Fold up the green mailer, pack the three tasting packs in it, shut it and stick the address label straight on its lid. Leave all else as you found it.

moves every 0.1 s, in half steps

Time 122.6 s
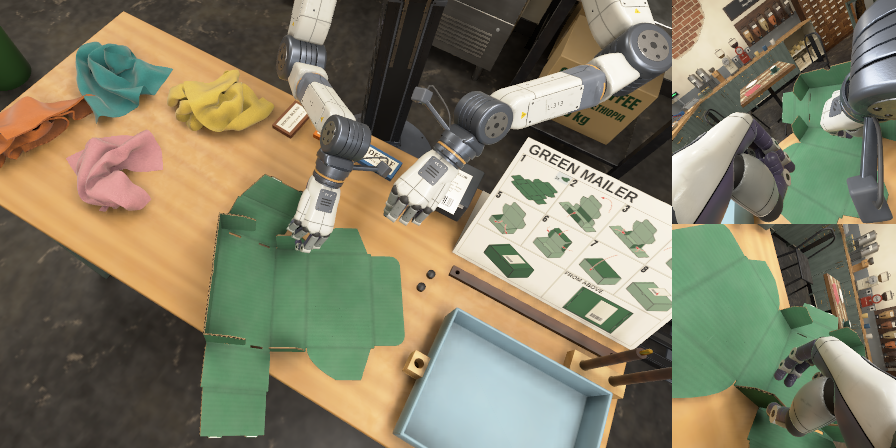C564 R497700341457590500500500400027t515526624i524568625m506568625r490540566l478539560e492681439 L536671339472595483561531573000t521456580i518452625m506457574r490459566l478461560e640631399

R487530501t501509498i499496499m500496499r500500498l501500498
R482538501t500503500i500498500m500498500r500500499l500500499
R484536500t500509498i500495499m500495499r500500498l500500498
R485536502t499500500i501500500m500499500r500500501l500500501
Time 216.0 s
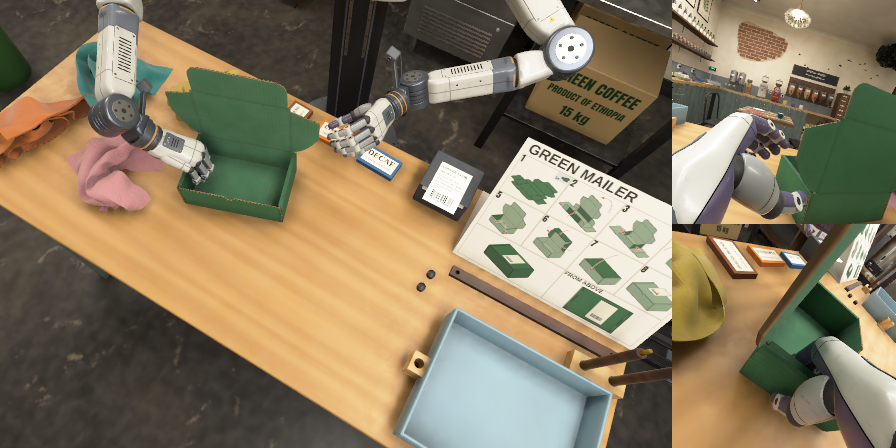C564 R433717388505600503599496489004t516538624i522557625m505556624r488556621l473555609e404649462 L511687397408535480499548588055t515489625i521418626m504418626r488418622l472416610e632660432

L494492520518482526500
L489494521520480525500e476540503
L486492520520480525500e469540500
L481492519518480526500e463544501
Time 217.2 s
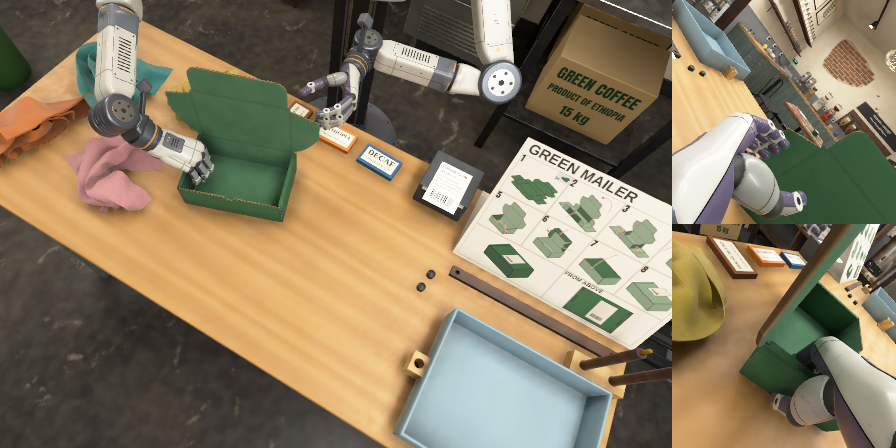C564 R433717388505600503599496489004t516538624i522557625m505556624r488556621l473555609e404649462 L500680408413501451451502587056t515489625i521418626m504418626r488418622l472416610e607686436

hold
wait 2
L496502493
L497504490
L495504491
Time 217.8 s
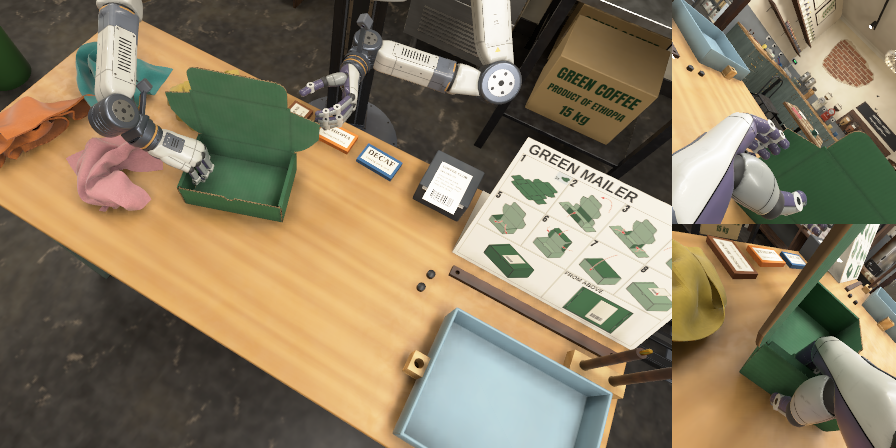C564 R433717388505600503599496489004t516538624i522557625m505556624r488556621l473555609e404649462 L500679408413501451452502587056t515489625i521418626m504418626r488418622l472416610e607686435

hold
L497502495
Le499496494
hold
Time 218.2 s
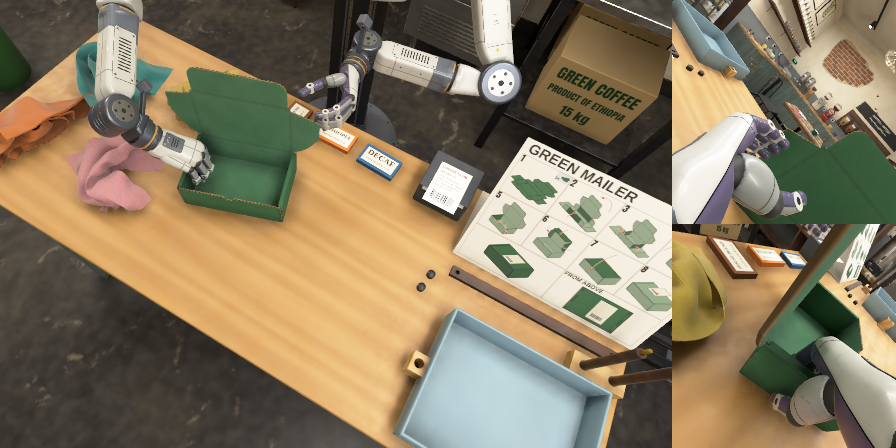C564 R433717388505600503599496489004t516538624i522557625m505556624r488556621l473555609e404649462 L499680407413500451451502587056t515489625i521418626m504418626r488418622l472416610e607686435

hold
L493502474503500501500
L489500451504500500500
L487500440511506498500
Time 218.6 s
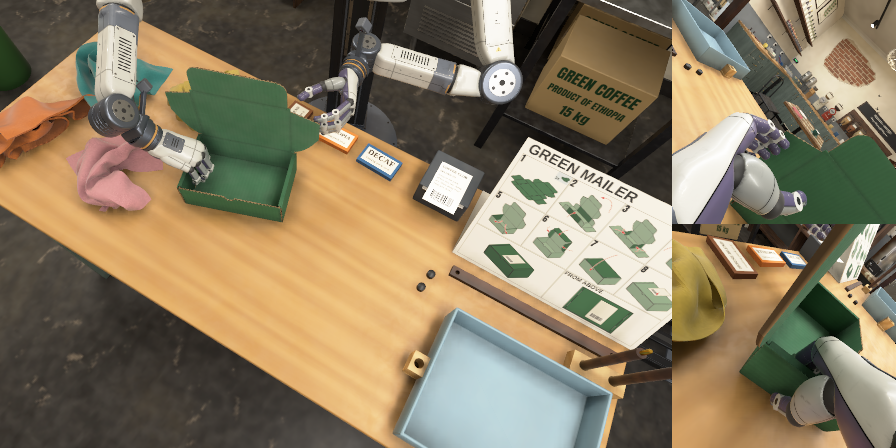C564 R433717388505600503599496489004t516538624i522557625m505556624r488556621l473555609e404649462 L498679403413501451451501587056t515489625i521418626m504418626r488418622l472416610e607685434

L488500442517512497500e516462476
L487500444515520498500
L483502449511528498500
L480506459505534501500
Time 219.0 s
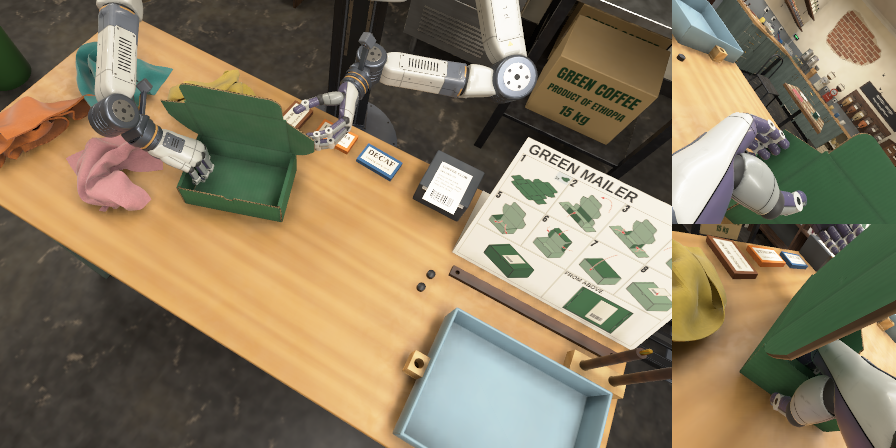C564 R433717388505600503599496489004t516538624i522557625m505556624r488556621l473555609e404649462 L496679393407506464464493593055t515489625i521418626m504419625r488418622l472416610e611677429

L479504466499536503500t500497500i500501500m500500499r500501500l500501500
L477506474497538502500t500498500m499500500
L472504482497538502500m499500500r500504500l500504500
L471506487495534503500t500494499i500503499m500501500
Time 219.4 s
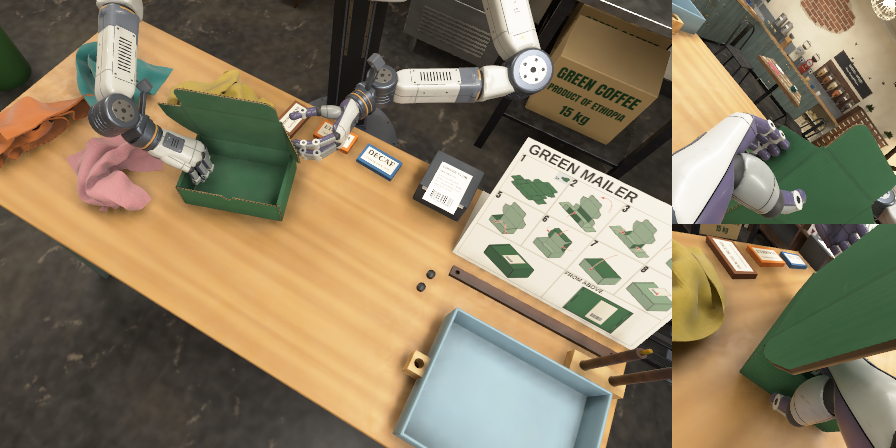C564 R433717388505600503599496489004t516538624i521557625m505556624r488556621l473555609e404649462 L492679389401504486486494599052t515487625i521419626m504420625r488419622l472417610e616671428

L472504492495530503500t500487498i499506499m501503500r500505500l500505500
Rt501522492r500498499 L475504497494524501500t501481497i499510499m500505500
L478504499494518501500t501483497i500509499m500506500r500505500l500504500
L479504501496516500500t501486497i500510499m500507500
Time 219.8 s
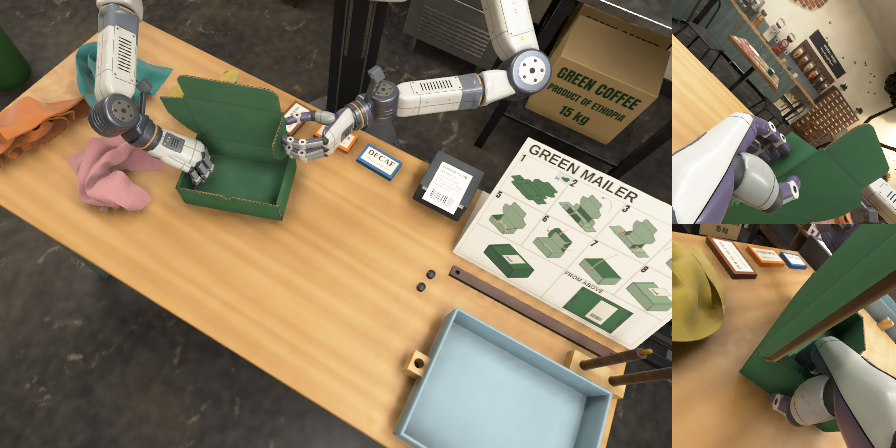C564 R433717388505600503599495489004t516538624i521556625m505556624r488555621l473554609e404649462 L487679390400502507507500600027t516469622i521428624m504425624r488424622l472423610e615673428

L481504500496514500500t500494499m500506500r500505500l500504500
L479502501496510500500r500506500l500507500
L480506505497508499500t500496499i500505499m500504499
L478504506500508500500t500497500i500503500m500502500
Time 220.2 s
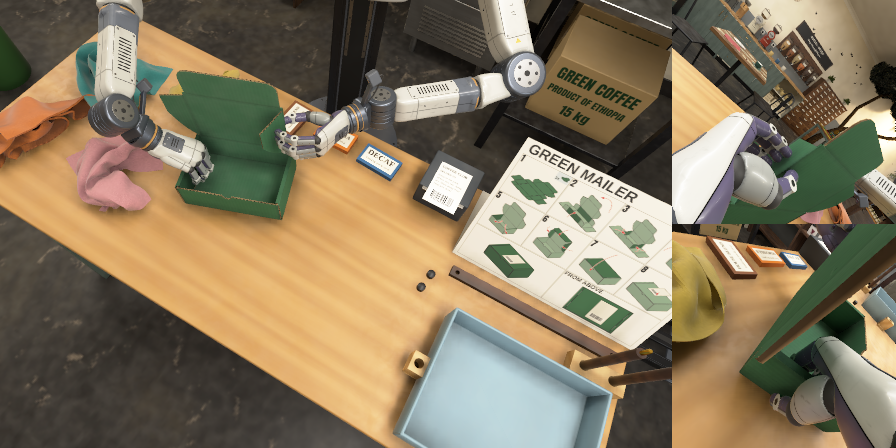C564 R433717388505600503599495489004t516537624i521556625m505556624r488555621l473554609e404649462 L484679391401502515515503599017t517464621i521433624m504431624r488431622l472430610e613675429

L480504505500508500500t499501500m500502500r500504500l500503500
L484506505t499505502i500500501m500501501r500504500l500504500
L486506504t499504502i500501501m500502501r500504500
L487504506t499502501l500503500
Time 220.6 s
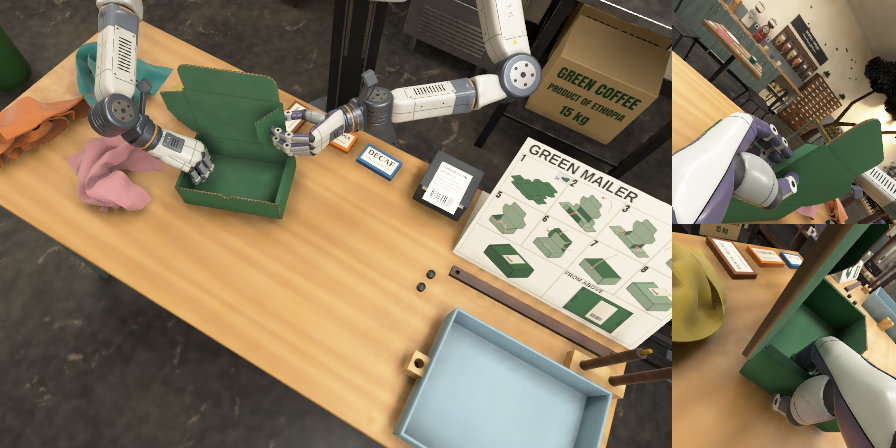C564 R433717388505600503599495489004t516537624i521556625m505556624r488555621l473554609e404649462 L481679393402502518518503598019t516467623i521434625m504433625r488435622l472434610e611676429

L487502506t500499500i500502500m500502500l500503500
L487502506t500497500i500502500m500503500
L489502504i500502500l500502500
L491504501i500502500
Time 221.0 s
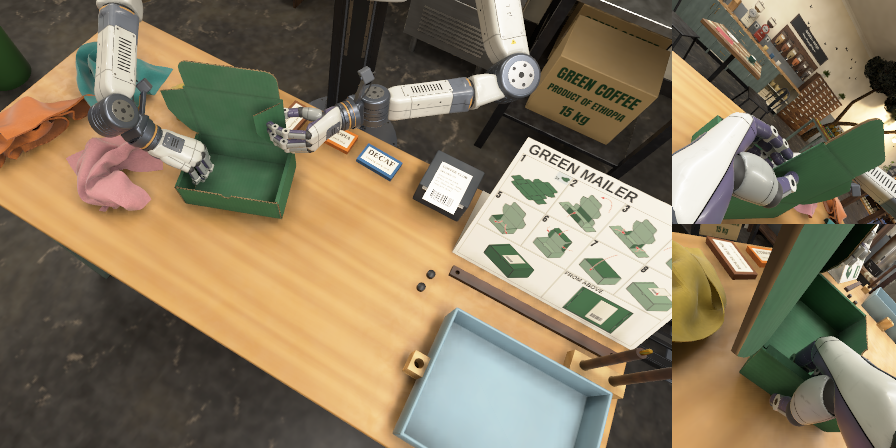C564 R433717388505600503599495489004t516537624i521556625m505556624r488555621l473554609e404649462 L480679395402502518519503598015t516466623i521436625m504435625r488436622l472436610e610676428

Lt500498499i500503499m500502499l500502500
Lt500497499i500503499m500503499l500502500
Lt500496499r500501500
Lt500495499i500503500r500502499
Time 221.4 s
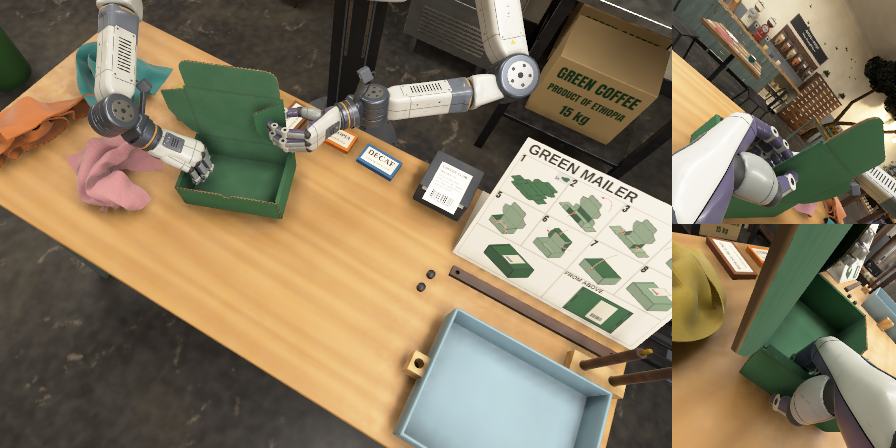C564 R433717388505600503599495489004t516537624i521556625m505556624r488555621l473554609e404649462 L480679395402502519519503598011t516464623i521438624m504437624r488437622l472439610e610676428

Lt500494499m500502500
Lt500494498i500504499m500503500l500501500
Lt501493498i500505498m500504499
Lt501492498i499506498m500504499l501502500
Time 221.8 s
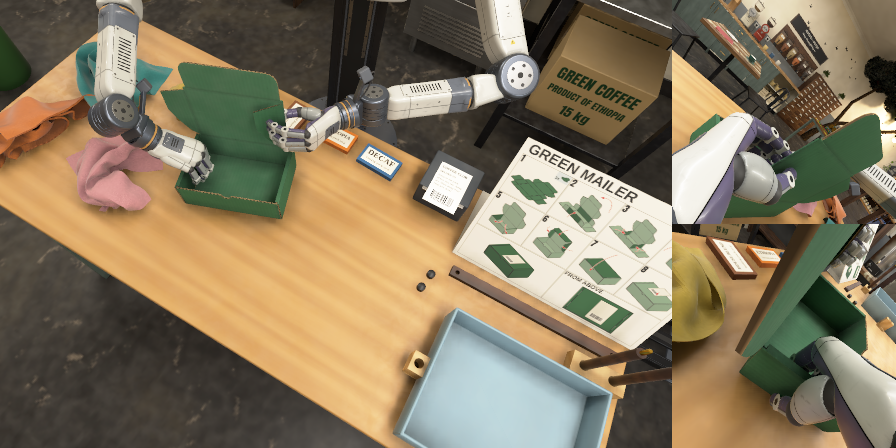C564 R433717388505600503599495489004t516537624i521556625m505556624r488555621l473554609e404649462 L479679395402502519519503598006t516461622i521440624m504439625r488438621l472440610e610676428

Lt501492498i499506499m500504499
Lt501492497i500507498
Rt502525489i499487495 Lt501491497i500508498m500505499l500502500
Rt502527488i499486495m500495498 L501508495500500504500t501489496i500509497m500505498
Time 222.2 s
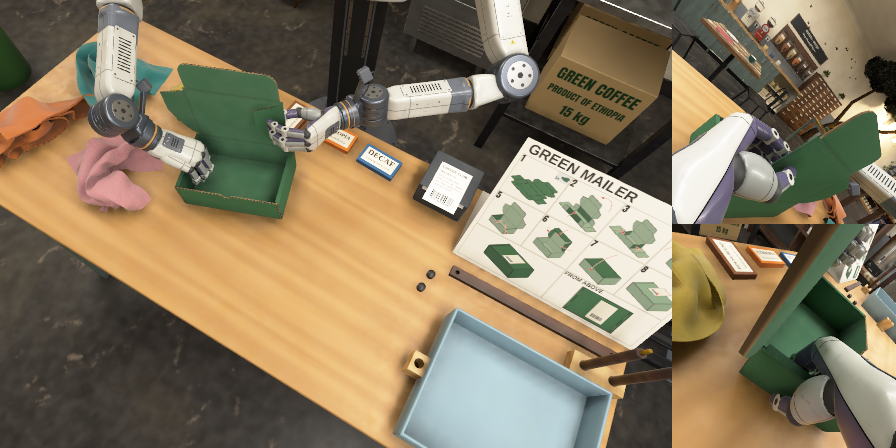C564 R433717388505600503599495489004t516537624i522556625m505556624r488555621l473554609e404649462 L479679395402501519519503598003t516459622i521442625m504441625r488438621l473442610e610676428

L509516495502500508500t501488496m500505498
L511520496503500510500t501486495i499510497m501506498l500501500
Rt502527488i498486494 L510520494501500509500t502485494i499511496r500501500l500502499
L508514493t502484493i499512496m500507497l500503499
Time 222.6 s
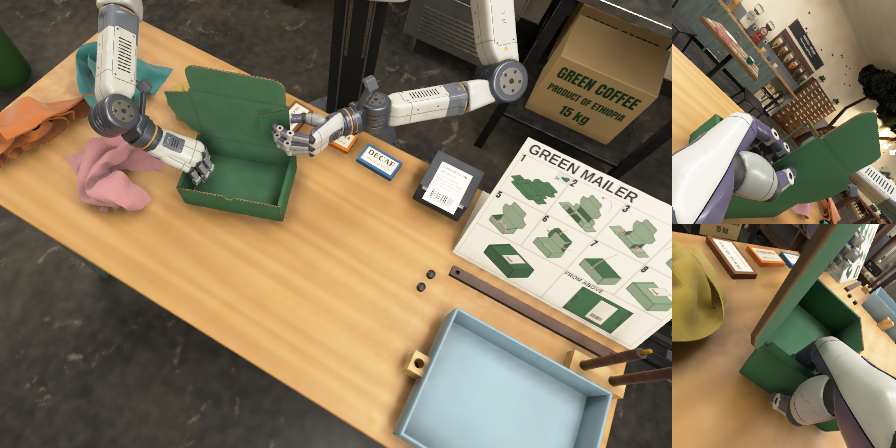C564 R433717388505600503599495489003t517538624i522556625m505556624r488555621l473554609e404649462 L482682395402496519518504598002t516459623i521442625m504441625r488438621l472443610e610686436

L505508492501500502500t501489496i500508497m500505498l500502499
L503504493t500496498i500503499m500501499l500500501
L503504493t500501500i500499500m500499500r500498500l500498501
L505502492t500503500i500497500m500497500r500496500l499497500
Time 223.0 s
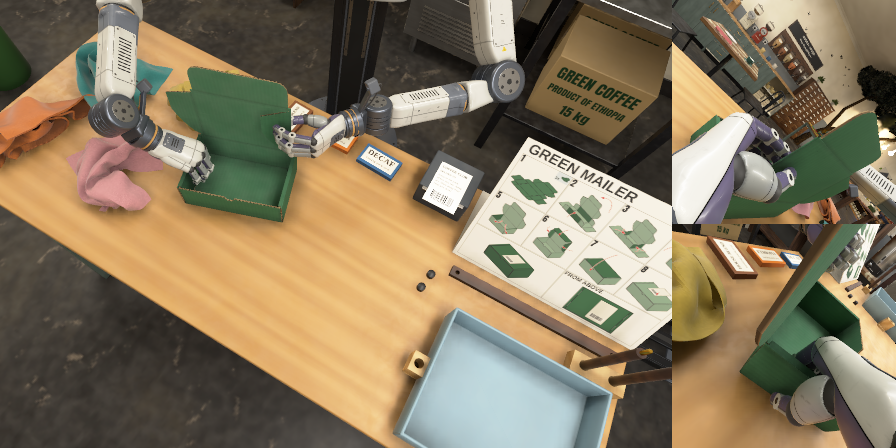C564 R433717388505600503599496489003t516538624i521557625m505556624r488556621l473555609e404649462 L483683394402495519519504598006t515461623i521440625m504440625r488438621l472442610e610689439

L508502490t501500500i500499500m500499500r500499500l500498500
L516502488t500501500i500499500m500498500r500498500l501497500
L523504484t500505500i500495500m500495500r500495500l501492500
L531502481t500511500i500491499m500492499r500493501l499488500
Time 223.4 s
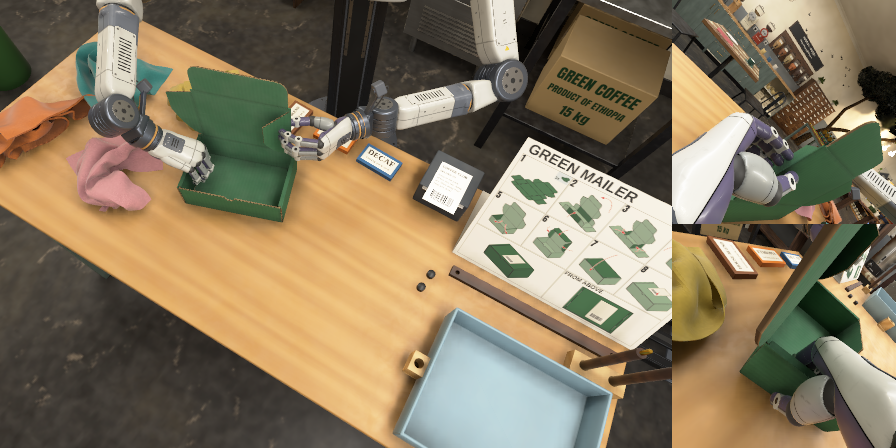C564 R433717388505600503599496489003t516538624i521557625m505556624r488556621l473555609e404649462 L487682392402495519518504598017t515467624i521435625m504434626r488433621l473436610e612689440

L538500482t500510500i500494499m500494499r500498501l500493499
L550492479t500511501i500494500m500493500r500495501l500492499
L562488474499500498500t500508501i500495501r500495500l500493499
L552488471489498493500t500512501i500490501m500491501r500489500l500490500
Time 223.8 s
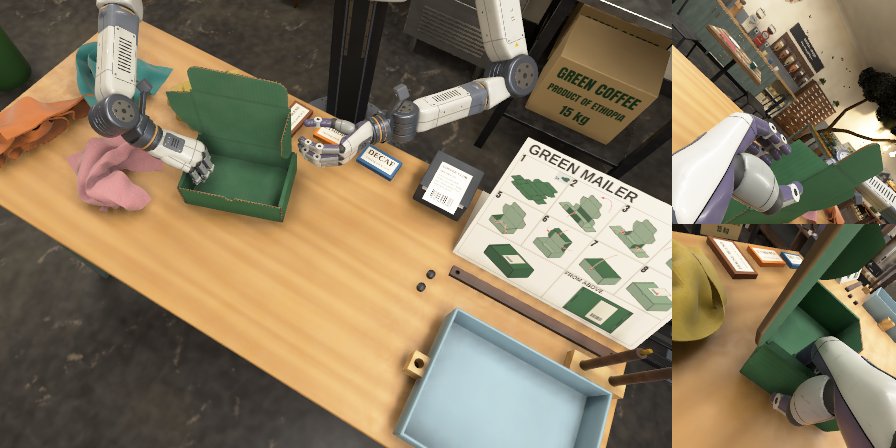C564 R433717388505600503599496489003t516538624i521557625m505556624r488556621l473555609e404649462 L497681389402495519518504598035t515478624i521428625m504427625r488428622l472426609e619689444

L537490468477494486500m500493500r500491500
L527492467471492480500l500495500
L525492468471492480500l500497500
L525494468471494480500
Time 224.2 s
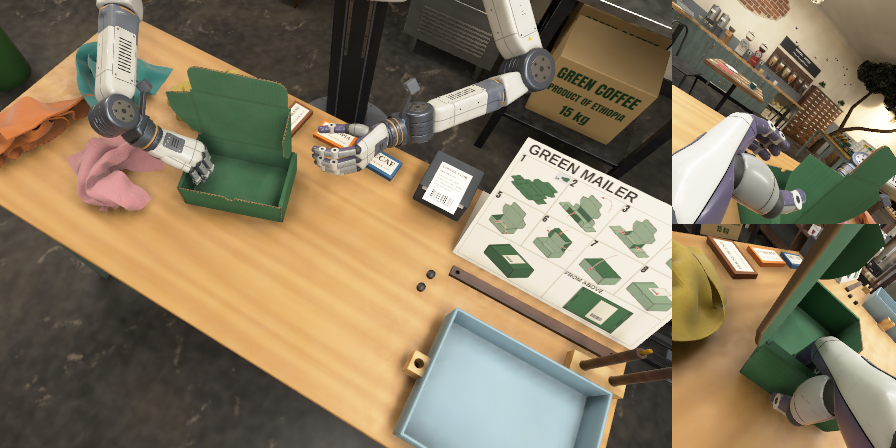C564 R433717388505600503599496489003t516538624i521557625m505556624r488556621l473555609e404649462 L505678382402512512515523596052t515487625i521420626m504420625r488419622l472418609e625682441

L525494468470494481500
L527494467470494481500
L525494468471492480500
R498526501 L525494468471492480500
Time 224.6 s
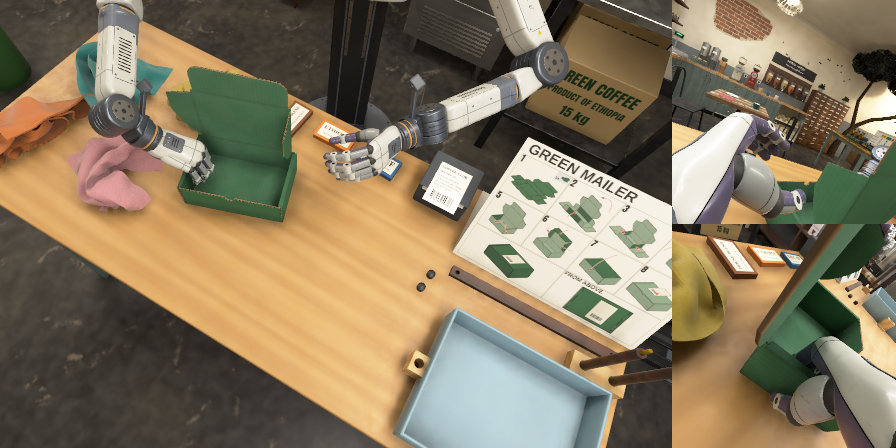C564 R433717388505600503599496489003t516538624i521557625m505556624r488556621l473555609e404649462 L511677376404528503515542590052t515487625i521420626m504420625r488419622l472417609e629676439

R498520501 L525492468471492480500
R498516501 L525496468471494480500
R499512503 L525492468470494481500
R499508503501500502500 L526496470471492480500
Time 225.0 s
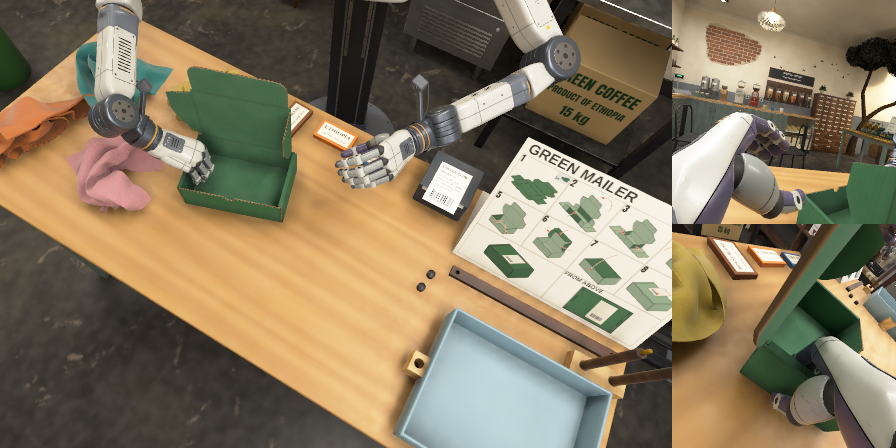C564 R433717388504600504599496490004t516538624i521557625m505556624r488556621l473555609e404649462 L517676369409540491518558580052t515487625i521420626m504420625r488419622l473417609e633671438

R498504501 L527490472470492481500
L526490473470494481500
L525494476471494480500
L527492475471492480500
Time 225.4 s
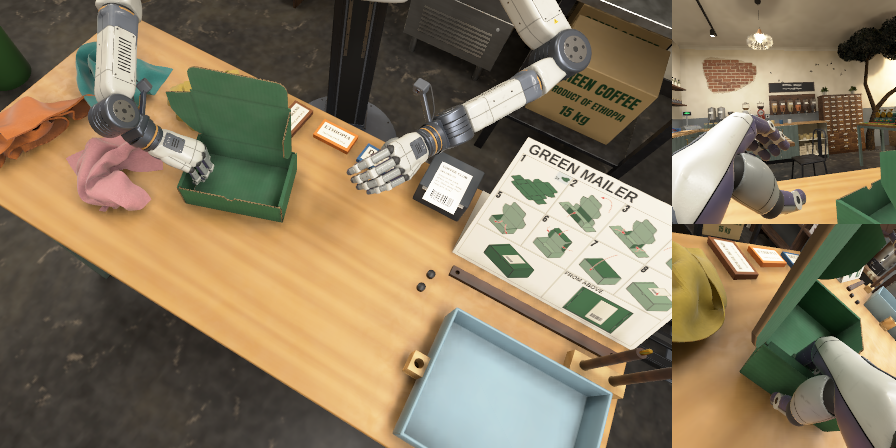C564 R433717388504600504599497490004t516539624i521557625m505557625r488556621l473555609e403649462 L523674363416549476523571566052t515487625i521420626m504420625r488419622l473417609e635666437

L527494475469492479500
L526494473469492479500
L526494473470494481500
L526494473470494481500
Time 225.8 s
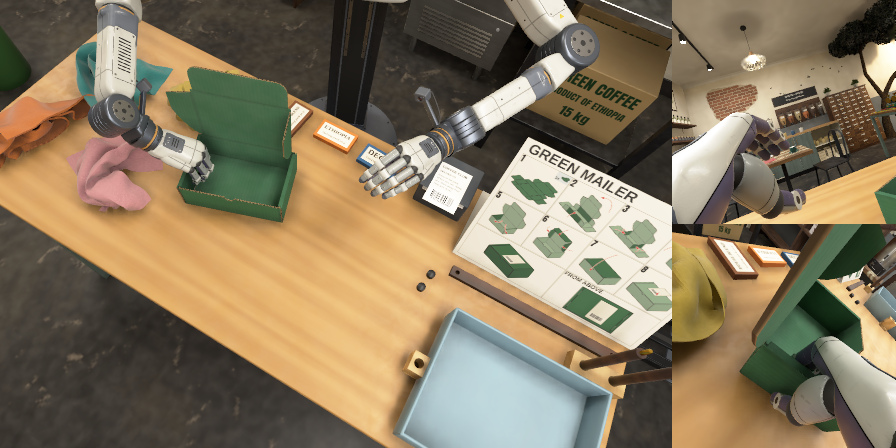C564 R433717388504600504599497490004t516539624i521557625m505557625r488556621l473555609e403649462 L529673357425553460531581550052t515487625i521420626m504420625r488419622l473417609e637662436

L527496475471492480500
L527494475471492480500
L525496476472494482500
L514496485482496490500
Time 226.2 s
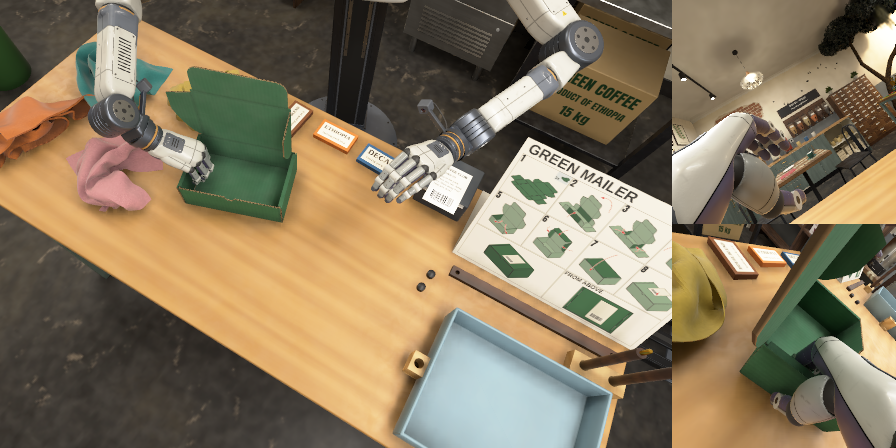C564 R433717388504600504599497490004t516539624i521557625m505557625r488556621l473555609e403649462 L534672351435553446540585535052t515487625i521420626m504420625r488419622l473417609e638660437

L503500493
hold
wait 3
L501500502
L502500503499500498500
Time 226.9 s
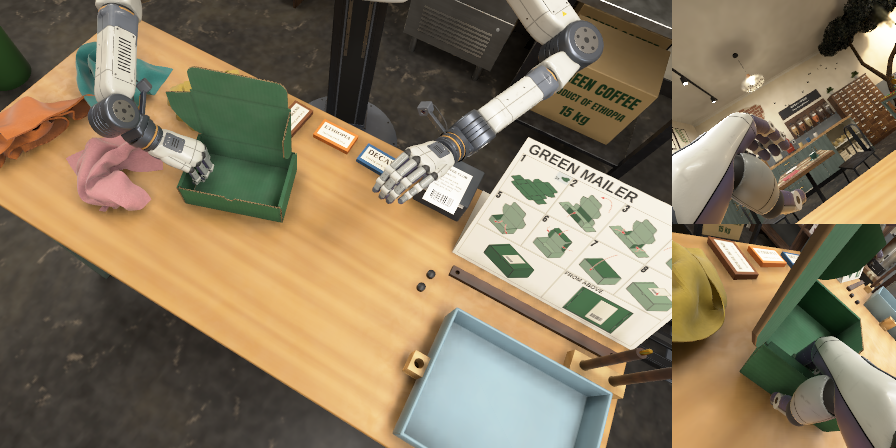C564 R433717388504600504599497490004t516539624i521557625m505557625r488556621l473555609e403649462 L534671351435553445540585535052t515487625i521420626m504420625r488419622l473417609e638660437

L502500503
hold
hold
R502504503500502500500
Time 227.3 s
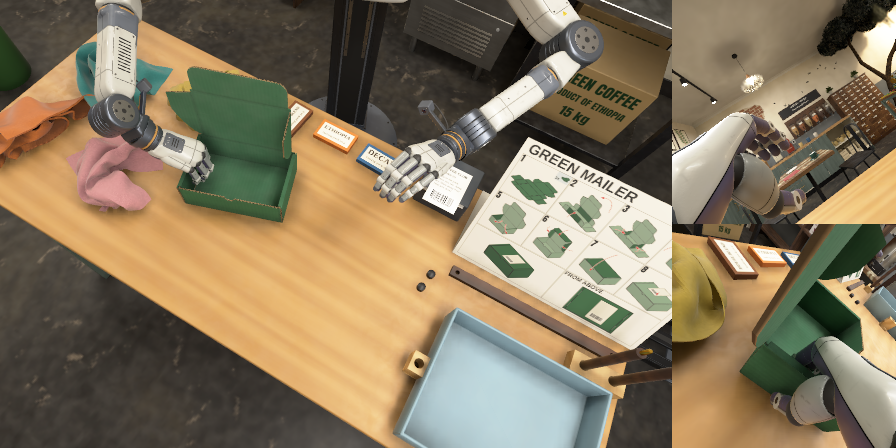C564 R433717388504600504599497490004t516539624i521557625m505557625r488556621l473555609e403649462 L535671351436553445541585534052t515487625i521420626m504420625r488419622l473417609e639661437

R511500514500516500500
R525496527500530500500
R532496534500536500500
R537496534500536500500
